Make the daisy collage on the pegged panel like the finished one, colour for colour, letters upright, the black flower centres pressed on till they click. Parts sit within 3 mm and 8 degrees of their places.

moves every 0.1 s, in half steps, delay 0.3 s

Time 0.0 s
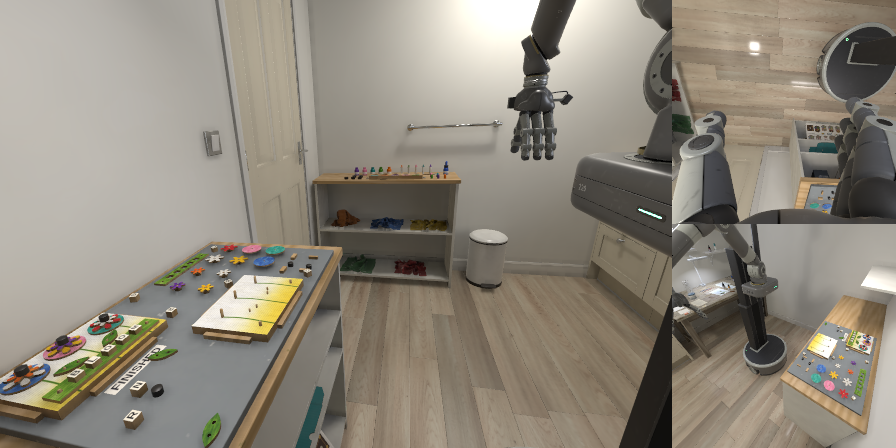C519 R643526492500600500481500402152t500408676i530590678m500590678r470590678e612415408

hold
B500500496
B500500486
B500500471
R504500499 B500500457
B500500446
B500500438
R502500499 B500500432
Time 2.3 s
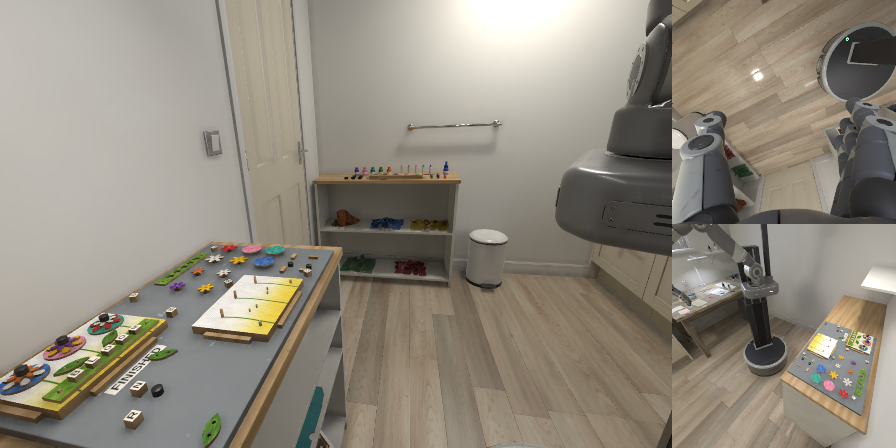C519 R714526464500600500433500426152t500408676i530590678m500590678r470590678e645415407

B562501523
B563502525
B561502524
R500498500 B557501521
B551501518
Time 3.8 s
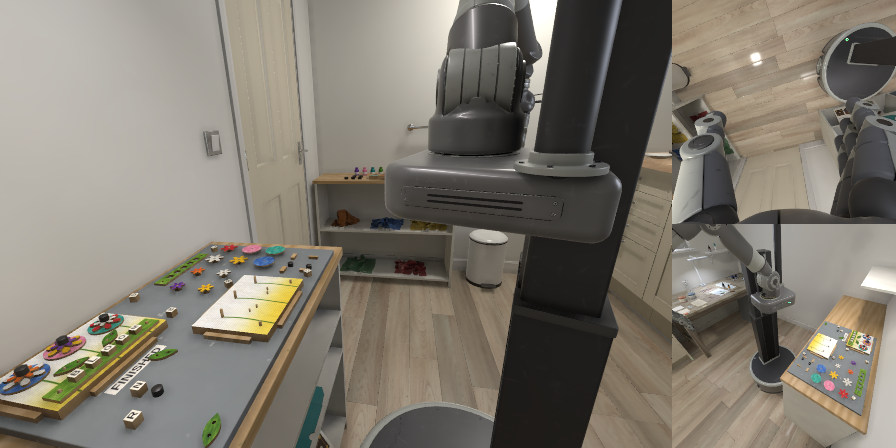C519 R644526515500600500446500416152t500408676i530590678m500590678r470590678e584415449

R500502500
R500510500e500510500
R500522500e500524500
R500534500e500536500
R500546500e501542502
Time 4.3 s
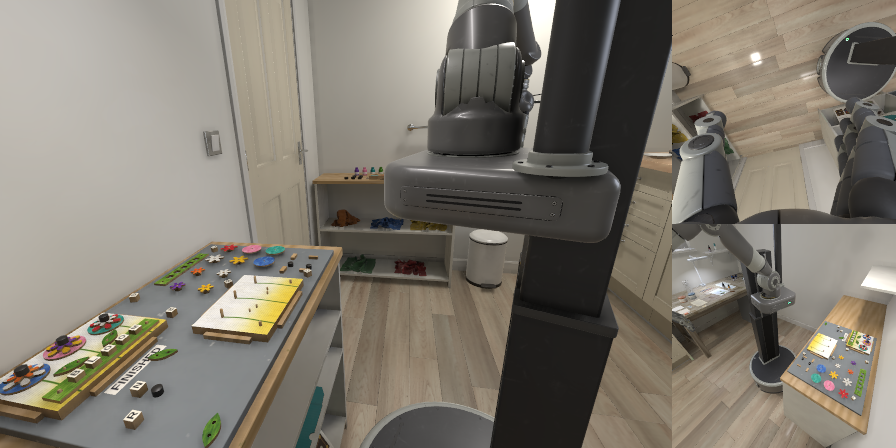C519 R643527516500600500446500416152t500408676i530590678m500590678r470590678e584415449

R499552498e501544504
R499546498e500542503
R500540500e500540500
R500538500e500540500
R500538500e500540500
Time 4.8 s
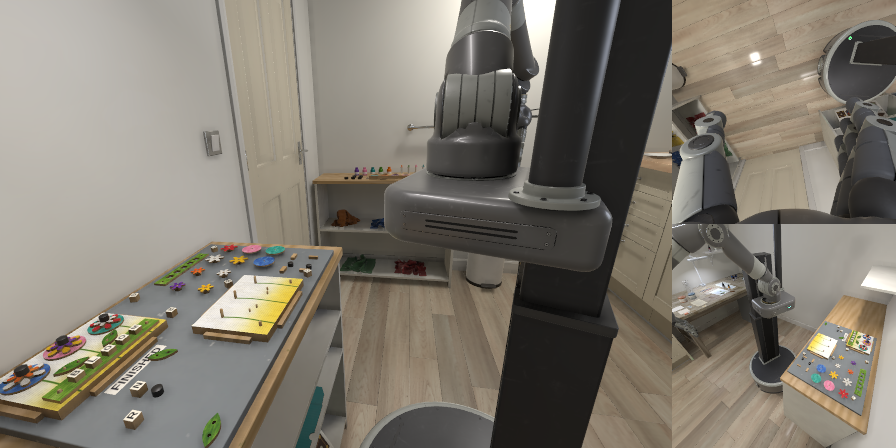C519 R643539516500600500446500416152t500408676i530590678m500590678r470590678e584425449

R500540500e500540500
R500538500e502540499
R500538500e500540500
R500538500e500540500
R500536500e499538498
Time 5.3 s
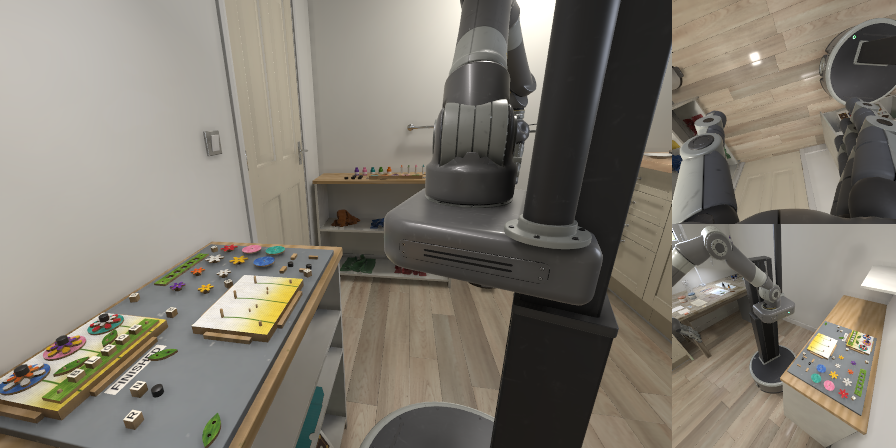C519 R643550516500600500446500416152t500408676i530590678m500590678r470590678e584436449

R500526500e499536496
R500512500e499522496
hold
hold
hold
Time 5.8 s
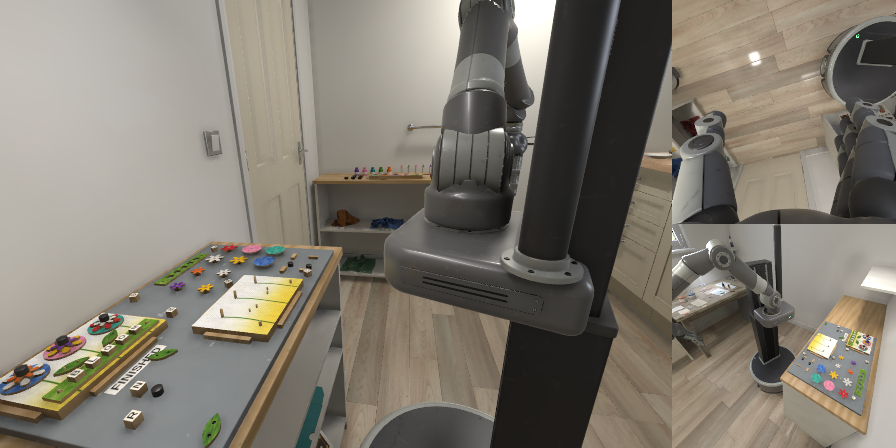C519 R643559516500600500446500416152t500408676i530590678m500590678r470590678e584447449

hold
hold
E512506
E535518
E559531
E568536
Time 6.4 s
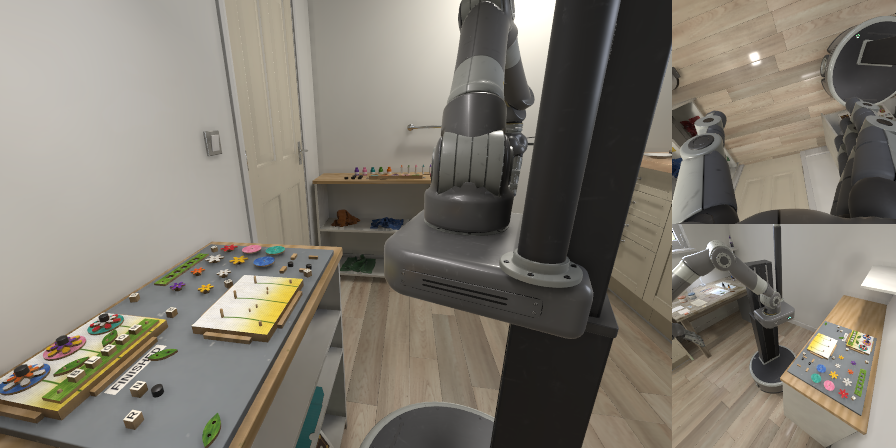C519 R643559516500600500446500416152t500408676i530590678m500590678r470590678e584448449

E555529
hold
hold
hold
hold
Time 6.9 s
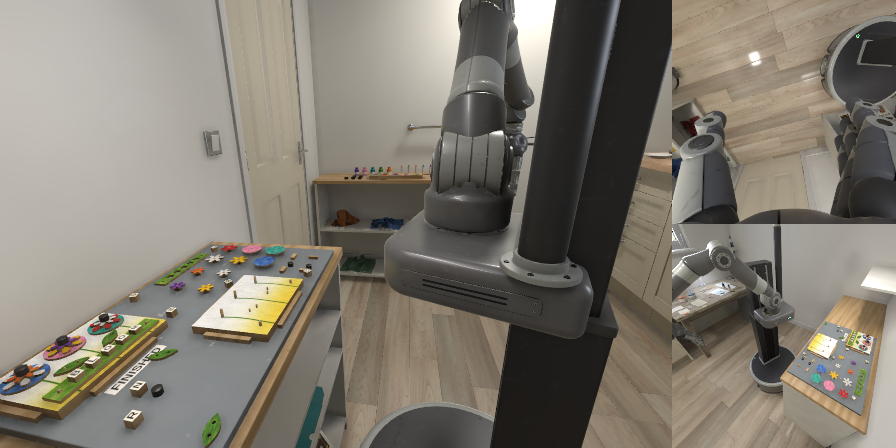C519 R643559516500600500446500416152t500408676i530590678m500590678r470590678e584448449

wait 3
Ri500503499r500503499
Ri500513494r500513494
Ri500520490r500520490
Ri500527483r500527483
Ri500521485r500521485
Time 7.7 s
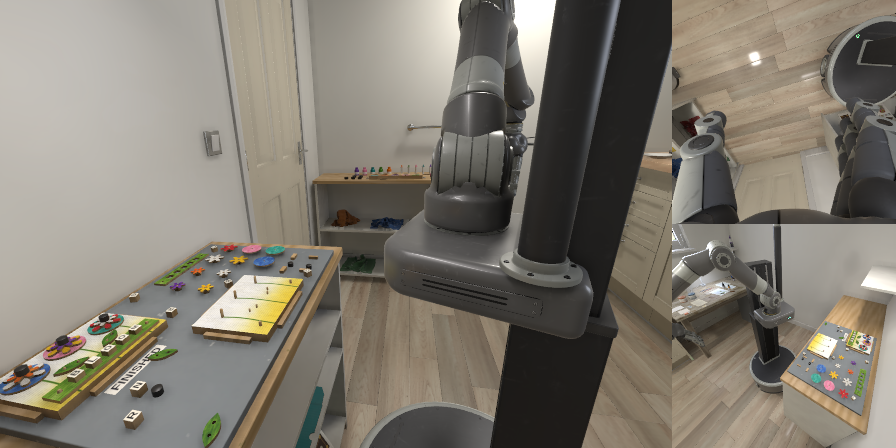C519 R643559516500600500446500416152t500408676i530592678m500590678r470592678e584448449

Ri500513490r500513490
Ri500507494r500507494
hold
Rt500501500m500499500
R485500505500490500500t500509500m500491500
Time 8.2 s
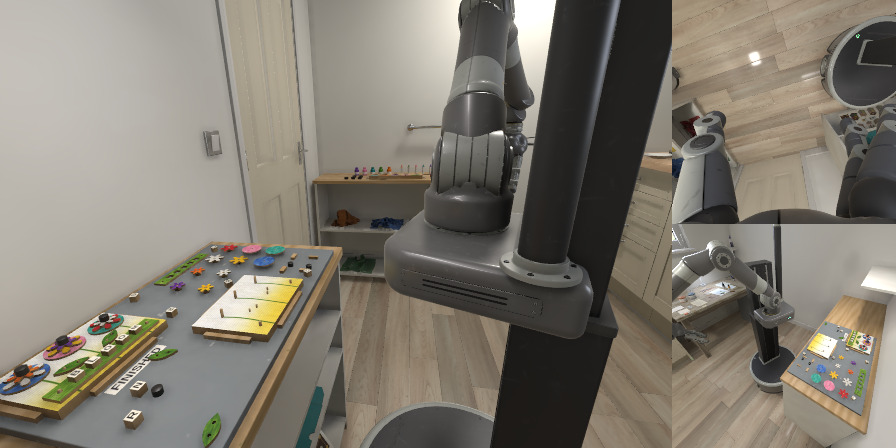C519 R643559516500600500446500416152t500407676i530623658m500590678r470623658e584448449

R460500513500474500500t500512500m500488500
R429498522500454500500t500511499m500489499
R401496528500436500500t500509499m500490499
R379496528500424500500t500507500m500489500
R363494526500414500500t500507500m500488500e466478482
R356494521500408500500t500507500m500488500e469478479
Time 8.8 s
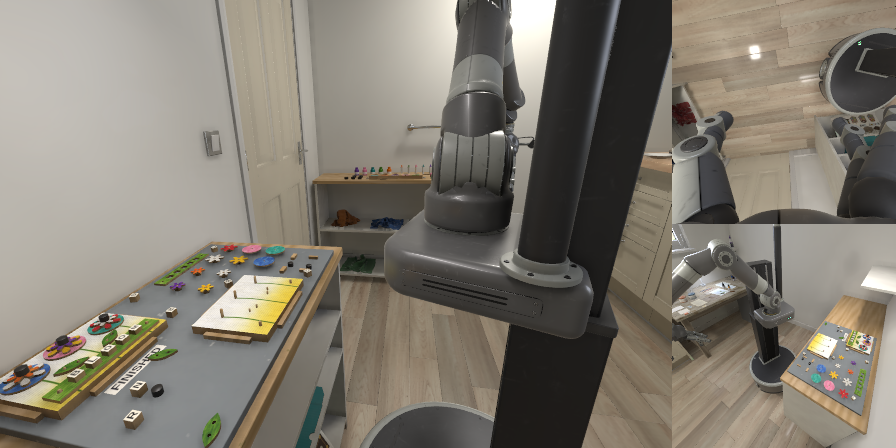C519 R632559519500600500470500405133t500420676i530625657m500576678r470625657e579445447

R357496512500406500500t500507500m500488500e468482481
R358496505500406500500t500508500m500488500e468484481
R359494498498408501500t500508499m500488500e471484482
R361494491498408501500t500509500m500488500e473486483
R365496484501408502500t500509500m500488500
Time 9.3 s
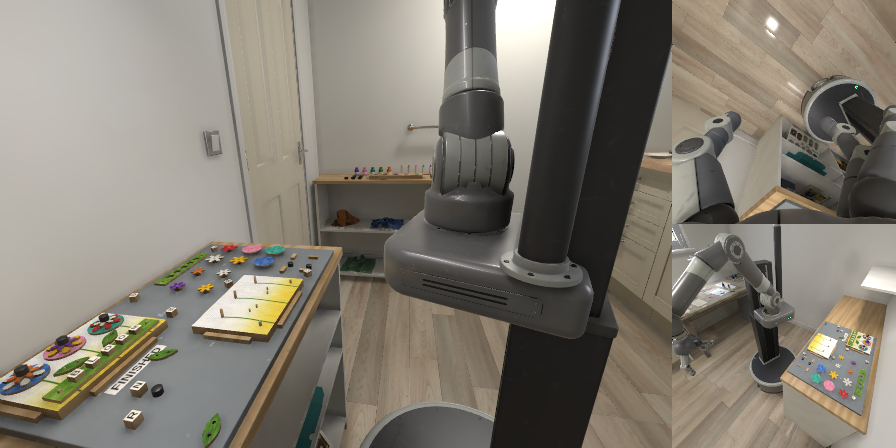C519 R598557525500600500545500411108t500429676i530625657m500560678r470625657e571440443

R366496477501406502500t500510500m500488500
R369494469498406501500t500510500m500488500
R373496463498408501500t500510500m500488500
R378496459499408503500t500511500m500488500
R383496451499408503500t500511500m500488500e487492484
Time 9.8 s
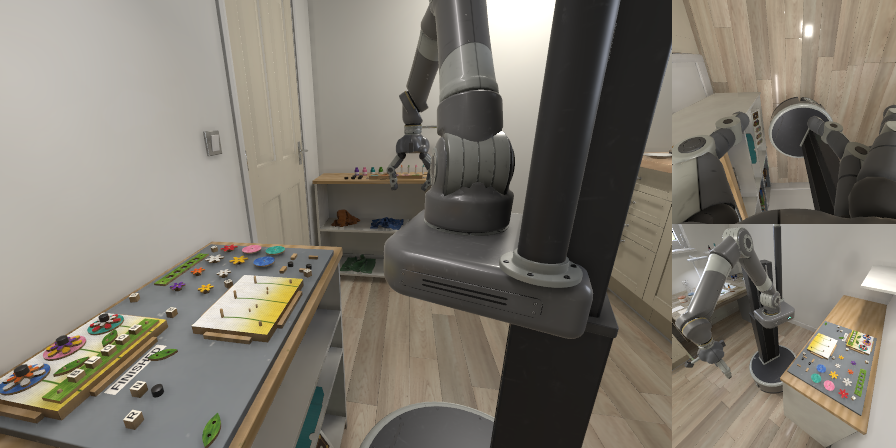C519 R560556523501600501598499480077t500441676i530625657m500542678r470625657e563436438

R386494447500408500500t500512500m500494500e488492483
R389494441500408500500t500512500m500495500
R392496436498406501500t500512500m500496500
R399496433498406501500t500513500
R404496428498408501500t500513500
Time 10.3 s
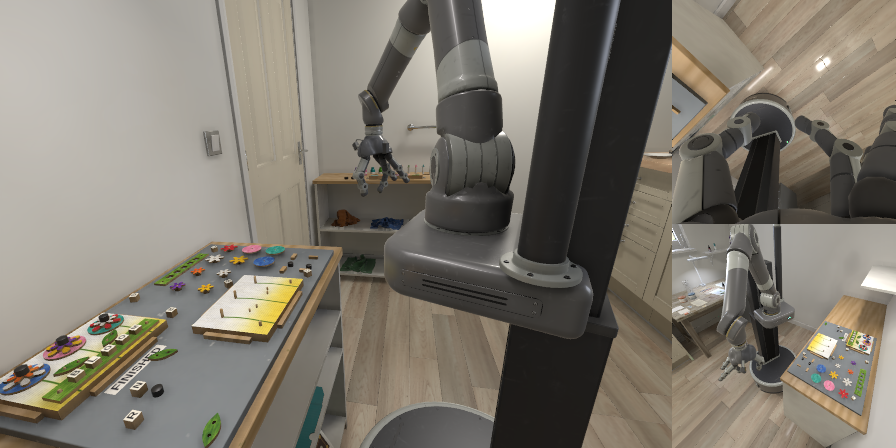C519 R527555511501600501577499564045t500456676i530625657m500525678r470625657e557434433

R408496424499408503500t500505499i500499501m500492498r500499501
R413498420498406501500t500515494i500494505m500475489r500494505e491496493
R419500418498406501500t500504499i500499500m500496499r500499500e491498495
R424502415498408501500t500512497i500496503m500490496r500496503e489498494
R429500411498408501500t500498503i500504497m500515506r500503497e489498494
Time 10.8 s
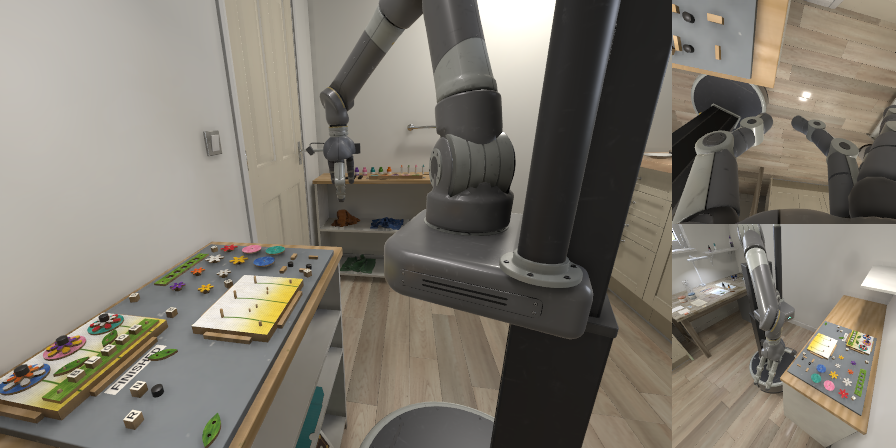C519 R498554493500600501497499600023t500473676i530625657m500519678r470625657e552432428

R434500409498408501500t500497502i500503498r500503498e489500496
R438500407498408501500m500512504e488500497
R443500405498408501500e488500498
R449500402498406501500e489502500
R453500402500406500500e488504503
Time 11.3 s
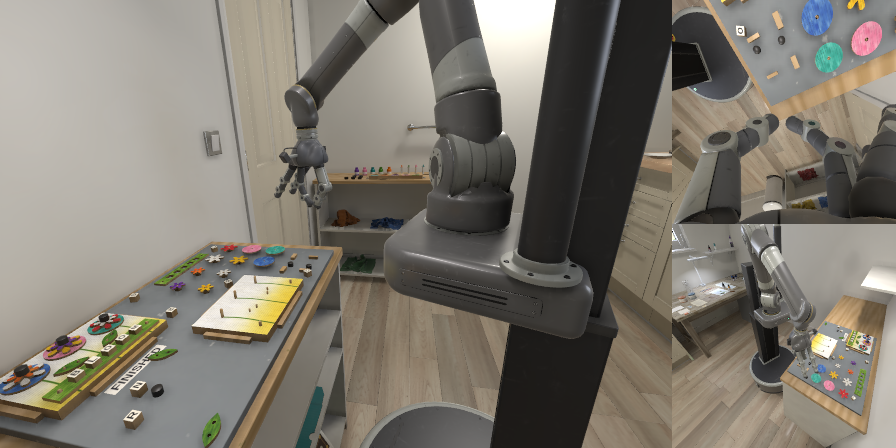C519 R477554469500600500420500560013t500480675i530624657m500516677r470623658e549431427

R460500402500408500500e487504506
R463500400498408501500
R470500400498406501500
R473500398498406501500
R477500397500408500500
